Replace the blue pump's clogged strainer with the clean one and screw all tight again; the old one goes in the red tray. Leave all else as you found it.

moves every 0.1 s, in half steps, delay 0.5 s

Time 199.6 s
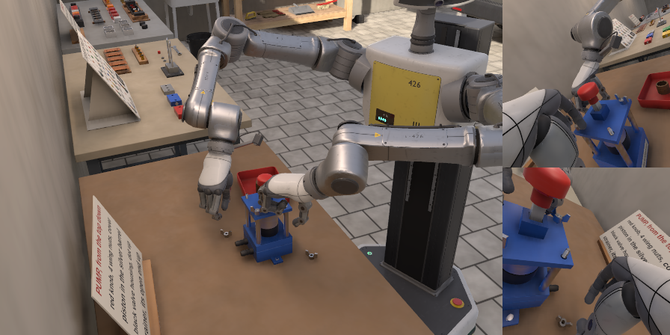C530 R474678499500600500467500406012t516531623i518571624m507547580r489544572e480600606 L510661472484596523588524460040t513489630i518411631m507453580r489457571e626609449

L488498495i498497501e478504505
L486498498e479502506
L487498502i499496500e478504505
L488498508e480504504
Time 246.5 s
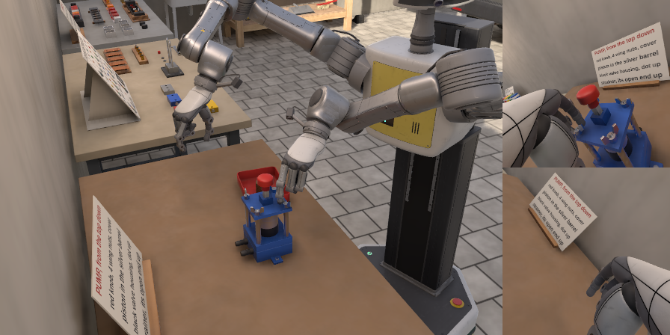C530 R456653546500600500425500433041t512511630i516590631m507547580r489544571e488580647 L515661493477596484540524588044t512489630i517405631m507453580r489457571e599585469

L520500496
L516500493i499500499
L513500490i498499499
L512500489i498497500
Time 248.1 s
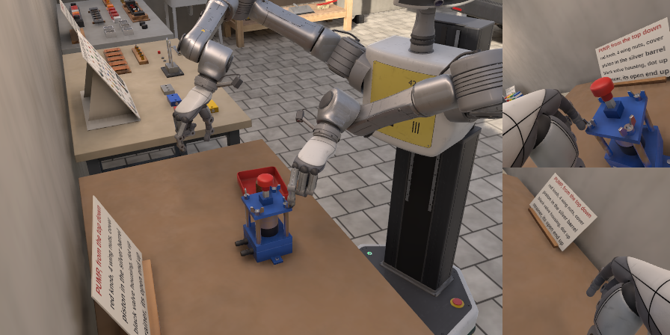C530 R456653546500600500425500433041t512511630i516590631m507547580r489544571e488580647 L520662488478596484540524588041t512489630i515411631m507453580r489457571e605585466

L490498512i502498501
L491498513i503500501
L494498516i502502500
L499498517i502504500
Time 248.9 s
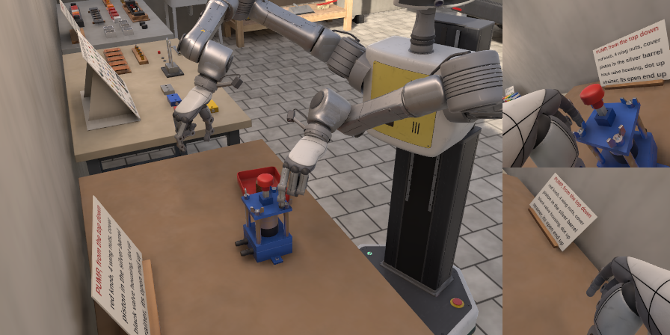C530 R456653546500600500425500433041t512511630i516590631m507547580r489544571e488580647 L515662490478596484540524589044t512489630i516404632m507453580r489457571e601586468

L515498510i500509499
L519498508i500510499
L520496507i499511499
Li498513499
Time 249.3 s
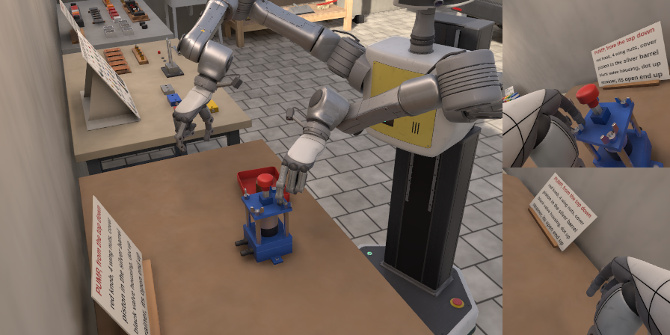C530 R456653546500600500425500433041t512511630i516590631m507547580r489544571e488580647 L515662492477596484540524588044t512489630i517404632m507453580r489457571e599586469

Li498515499
Li498516499
L512498505i498517499
Li497518499
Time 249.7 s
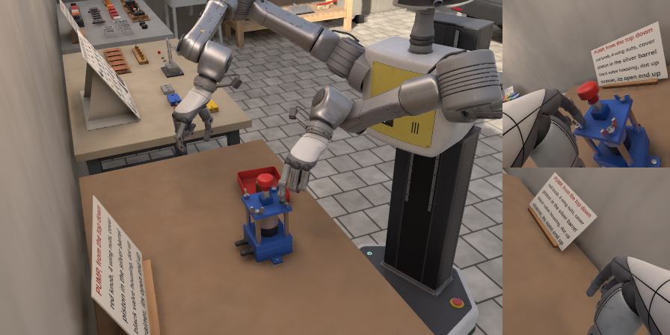C530 R456653546500600500425500433041t512511630i516590631m507547580r489544571e488580647 L517662494477596484541524588045t512489630i519403631m507453580r489457571e600586468

L510496503i497519499
L500494500e491496508
L491486498i497520498
L497468497i498518497
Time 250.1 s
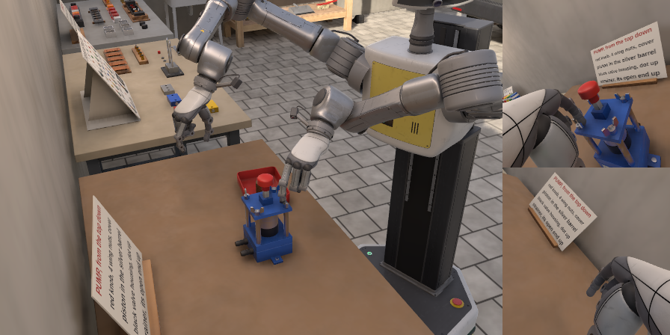C530 R456653546500600500425500433041t512511630i516590631m507547580r489544571e488580647 L517662494478596485541524588044t512489630i519404631m507453580r489457571e600586468

L510452495500498500500i498512497
L533454486506498490500i498503499
L549466476515498479500i499490501
L558476463520496473500i500487502
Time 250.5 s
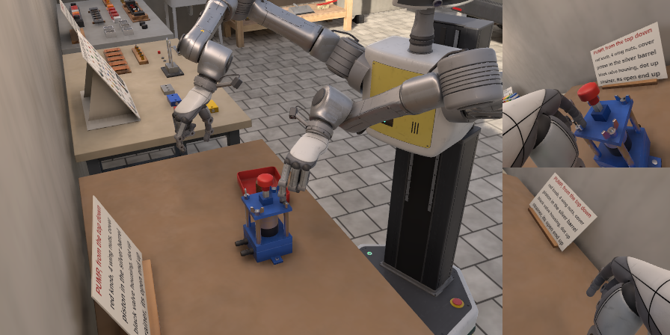C530 R456653546500600500425500433041t512511630i516590631m507547580r489544571e488580647 L516661493478596485541524588041t512489630i517410632m507453580r489457571e600585468

L561482452519498471500i500489501e565482482
L558488444512512479500e577494474
L554492436505524491500e591512464
L551496425503532497500e600526459
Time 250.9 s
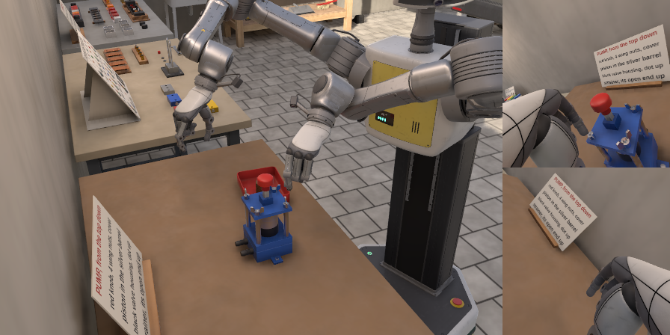C530 R456653546500600500426500433041t512511630i516590631m507547580r489544571e488580647 L520653491483598488542518589035t512489630i516423630m507453580r489457571e605581468

L547502417501536498500e602532463
L544504414500536500500e598534471
L543506416499536502500e595534478
L543504416499536502500
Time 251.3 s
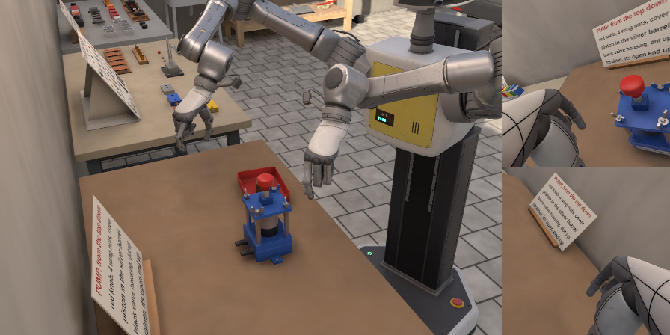C530 R456653546500600500425500433041t512511630i516590631m507547580r489544571e488580647 L532650481499600499548501588041t512489630i516410631m507453580r489457571e620577464

L544502414500536500500
L544504414500536500500
L541504417499536502500
L538502427499532502500
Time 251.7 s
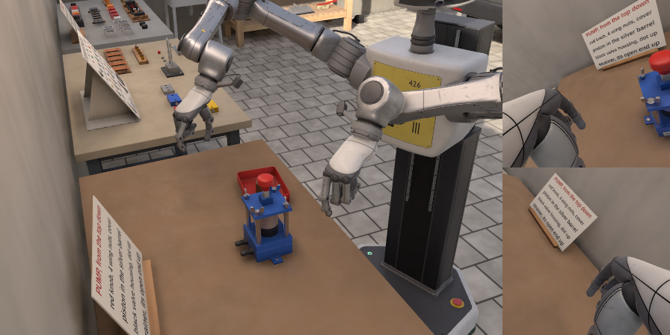C530 R456653546500600500425500433041t512511630i516590631m507547580r489544571e488580647 L542651463500600500569500572041t512489630i516410631m507453580r489457571e642583456

L532502441500526500500e526504504
L517500467500516500500
L506496490
L502498501
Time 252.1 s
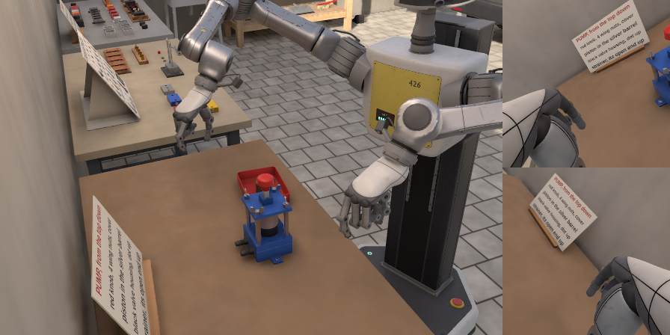C530 R456653546500600500425500433041t512511630i516590631m507547580r489544571e488580647 L551652445500600500586500551041t512489630i516410631m507453580r489457571e660589454

hold
hold
hold
L499500504
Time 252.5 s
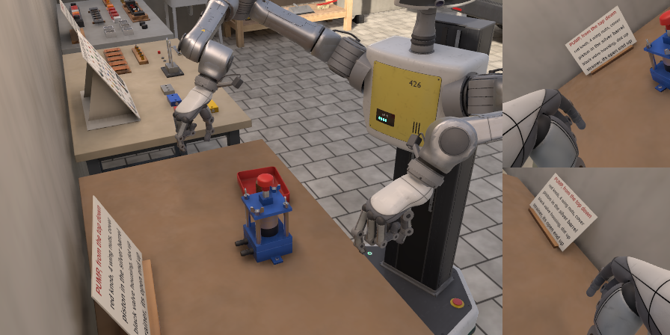C530 R456653546500600500425500433041t512511630i516590631m507547580r489544571e488580647 L556653434499600501593500537041t512489630i516410631m507453580r489457571e668591455

hold
hold
hold
hold
hold
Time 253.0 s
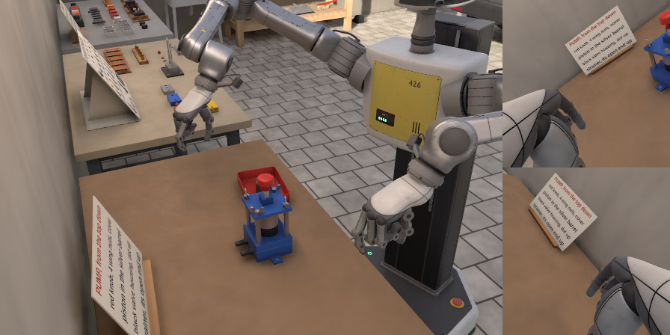C530 R456653546500600500425500433041t512511630i516590631m507547580r489544571e488580647 L556653434500600500593500537041t512489630i516410631m507453580r489457571e668591455

hold
hold
hold
hold
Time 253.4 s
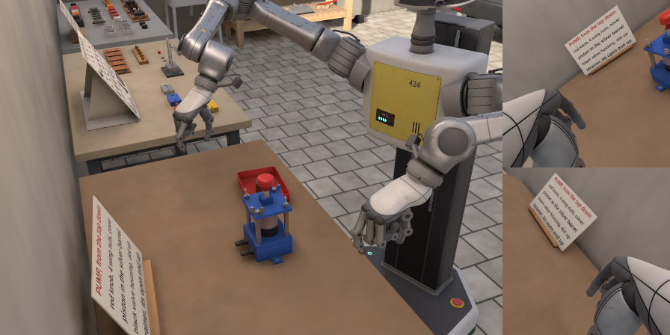C530 R456653546500600500425500433041t512511630i516590631m507547580r489544571e488580647 L556653434500600500593500537041t512489630i516410631m507453580r489457571e667591455

hold
hold
hold
hold
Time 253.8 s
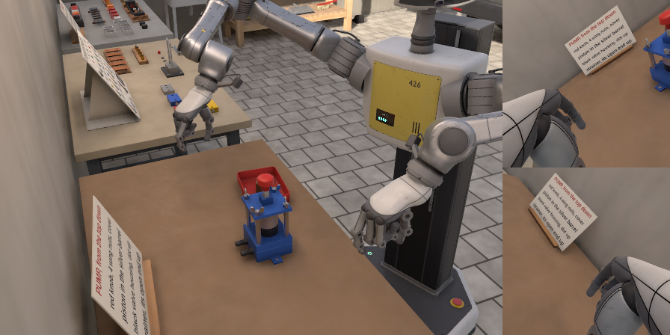C530 R456653546500600500425500433041t512511630i516590631m507547580r489544571e488580647 L556653434500600500593500537041t512489630i516410631m507453580r489457571e667591455

done
